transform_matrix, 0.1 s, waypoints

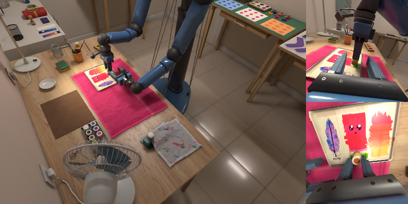R 547 -117 810, 0 0 -100, -5 -100 0, 29. L 549 -34 838, 0 -100 -7, -100 0 0, 60. Base. Camera 1043 797 1656, -47 -44 -76, -73 69 5
right matrix: 0.999 -0.051 -0.004 0.547 -0.051 -0.999 0.002 -0.117 -0.004 -0.001 -1.000 0.810; gripper: 0.029
left matrix: 0.003 -1.000 -0.003 0.549 -0.067 0.003 -0.998 -0.034 0.998 0.003 -0.067 0.838; gripper: 0.060
base: 0.000 0.000 0.000

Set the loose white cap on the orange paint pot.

right matrix: 0.999 -0.051 0.004 0.547 -0.051 -0.999 0.011 -0.118 0.004 -0.011 -1.000 0.800; gripper: 0.024
left matrix: 0.017 -1.000 -0.002 0.548 -0.067 0.001 -0.998 -0.033 0.998 0.017 -0.067 0.839
